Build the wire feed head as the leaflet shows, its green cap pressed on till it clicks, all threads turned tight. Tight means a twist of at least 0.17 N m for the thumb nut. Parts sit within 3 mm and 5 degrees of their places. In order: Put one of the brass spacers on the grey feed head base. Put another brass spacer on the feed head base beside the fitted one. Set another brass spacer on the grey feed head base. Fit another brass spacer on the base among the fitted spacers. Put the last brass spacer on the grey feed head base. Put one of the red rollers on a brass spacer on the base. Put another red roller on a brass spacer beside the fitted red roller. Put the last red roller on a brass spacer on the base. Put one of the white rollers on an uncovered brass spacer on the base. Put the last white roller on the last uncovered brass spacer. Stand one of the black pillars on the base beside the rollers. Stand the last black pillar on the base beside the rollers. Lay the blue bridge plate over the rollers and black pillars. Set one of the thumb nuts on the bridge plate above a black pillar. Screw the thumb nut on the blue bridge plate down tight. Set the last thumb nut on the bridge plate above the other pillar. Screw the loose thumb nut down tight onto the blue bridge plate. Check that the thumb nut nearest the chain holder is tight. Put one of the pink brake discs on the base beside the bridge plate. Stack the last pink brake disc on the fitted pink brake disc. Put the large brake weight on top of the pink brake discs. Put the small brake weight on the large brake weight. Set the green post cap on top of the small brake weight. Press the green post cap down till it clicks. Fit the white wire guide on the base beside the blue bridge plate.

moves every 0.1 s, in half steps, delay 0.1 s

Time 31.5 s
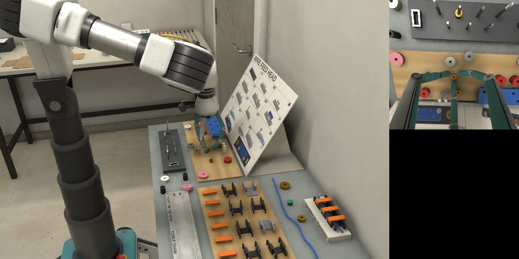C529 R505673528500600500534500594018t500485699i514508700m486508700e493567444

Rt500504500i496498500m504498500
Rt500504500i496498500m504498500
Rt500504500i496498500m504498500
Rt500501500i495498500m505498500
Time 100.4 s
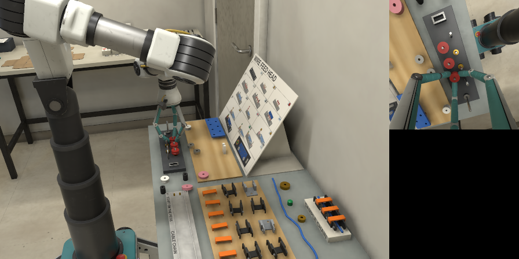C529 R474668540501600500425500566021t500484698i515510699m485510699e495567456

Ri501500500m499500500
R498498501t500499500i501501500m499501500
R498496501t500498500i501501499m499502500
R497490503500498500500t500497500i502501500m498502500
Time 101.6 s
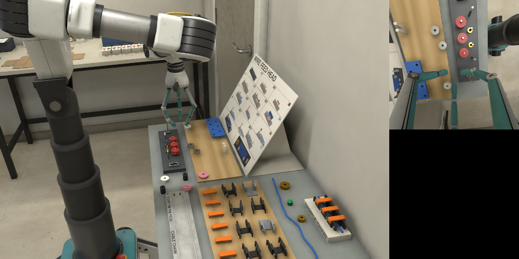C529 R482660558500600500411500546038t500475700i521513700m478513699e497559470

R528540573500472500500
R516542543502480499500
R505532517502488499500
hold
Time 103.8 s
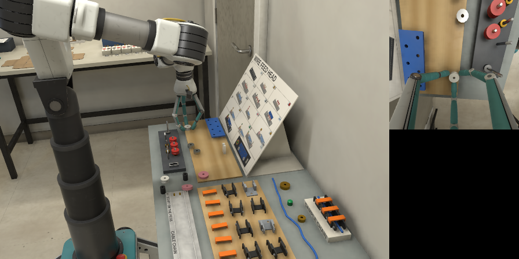C529 R486673570500600500405500530027t500481700i517510700m482510699e493566484

Rt500505500i495497500m504498500
Rt500503499i497498499m503498499
Rt500507497i490494496m509495496
Rt500512495i483491493m516491494
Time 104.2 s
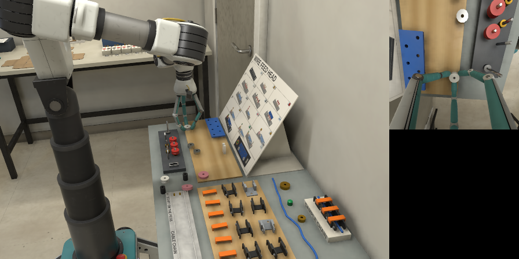C529 R486673570500600500405499530023t500483700i516509700m483510700e493566484

Rt500514495i481490492m518490493
R498494501i482490493m517490494
R497474499499496498500t500512496
R494452490499492498500e514464488
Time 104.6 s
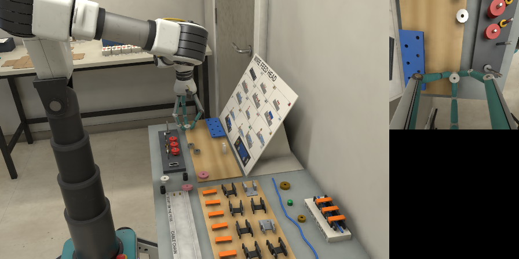C529 R486672569500600500405500530021t500485699i514509699m484510699e493566484

R485436463500484500500
R472436432500478500500
R462450403500474500500
R456468386498472501500
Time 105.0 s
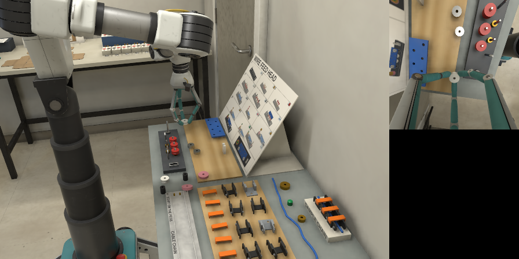C529 R484662562500600501402500520021t500485699i514509699m484510699e496559478

R453480381498472501500
R453486381498472501500
R451490382498472501500
R454494387498472501500e497478408
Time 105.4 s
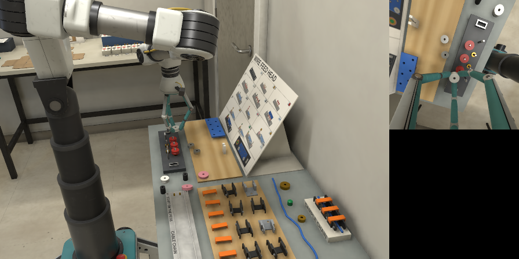C529 R475659538501600500400501501021t500485699i514509699m484510699e499554455

R463504409498478501500
R472514438498484501500
R484518467498490501500
R493514488
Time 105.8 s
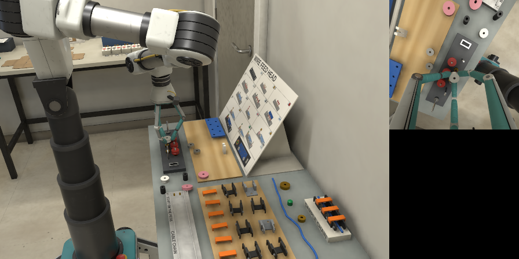C529 R470660524500600500401500489021t500485699i514509699m484510699e498552445

R497510497
hold
R497504503
hold
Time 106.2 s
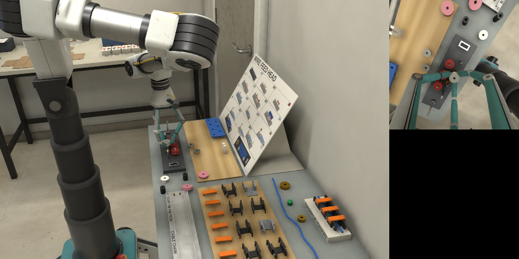C529 R469662524500600500401500489021t500485699i514509699m484510699e498553445

R499500503
hold
R498498501
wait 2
R498498501
R500498500
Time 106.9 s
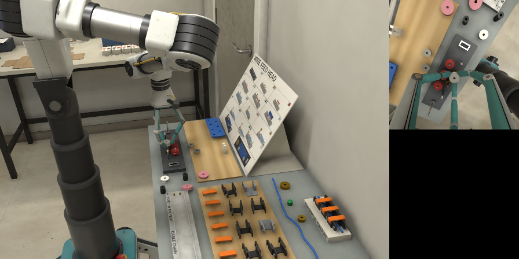C529 R470662524500600500401500489021t500485699i514509699m484510699e498553445

R500500500
R500504500
R498508501
R498510501
R498510501
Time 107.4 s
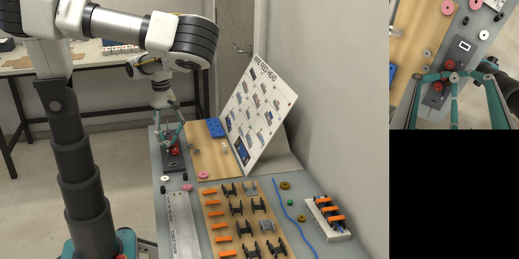C529 R470663524500600500401500489021t500485699i514509699m484510699e497554445

R498510501
R496510502
R496510502
R496510502
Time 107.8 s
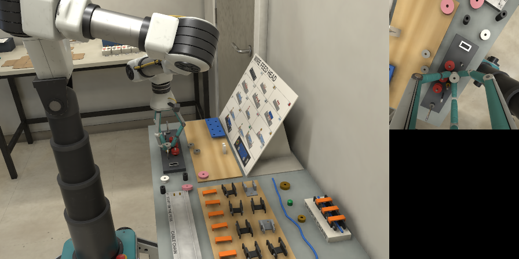C529 R470665524500600500401500489021t500484699i514509699m484510699e497556445

R498510501
R498510501
R499510503
R499508503
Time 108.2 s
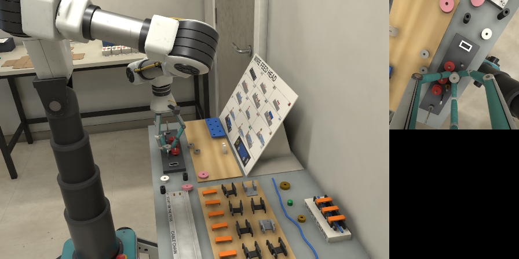C529 R470667524500600500401500489021t500484699i514508699m484509699e497557445

Rt500511497i481490492m517490493
hold
R496500502
hold
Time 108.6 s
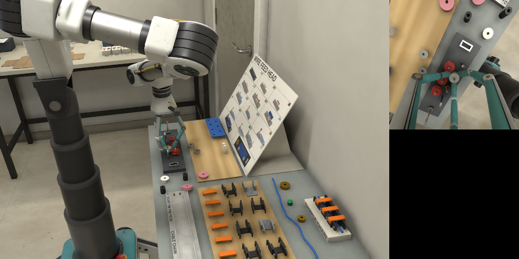C529 R470668524500600500401500489021t500484699i514508699m484509699e497557446

hold
hold
R498498501500502500500t500511497i484492494m516492495
Rt500505499i493496498m507496498
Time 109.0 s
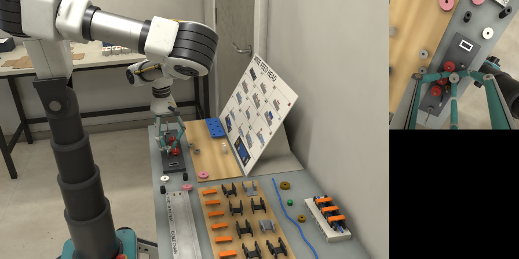C529 R470668524500600500401500489021t500484699i514508699m484509699e497557446

Rt500499500i501500500m499500500
Rm499500500
R498496501t500498500i501501500m499501500
R498490501t500498500i501501500m499501500
